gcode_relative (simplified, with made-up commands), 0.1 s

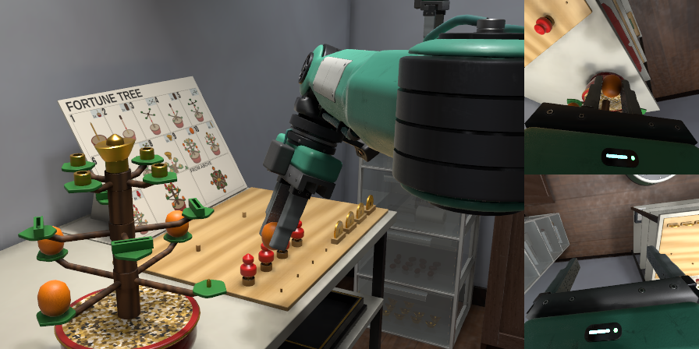R 410 -407 343, 0 0 -100, 0 100 0, 110. L 465 364 149, 28 26 -92, -69 72 -1, 29. Base. Camera 184 998 431, 41 -87 -28, -91 -42 -1

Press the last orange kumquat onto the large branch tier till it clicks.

T1 G91 G1 X-0.1 Y0.4 Z0.2
T2 G91 G1 X-0.7 Y21.5 Z6.5 A0.1 B0.1 C0.4 S0.1
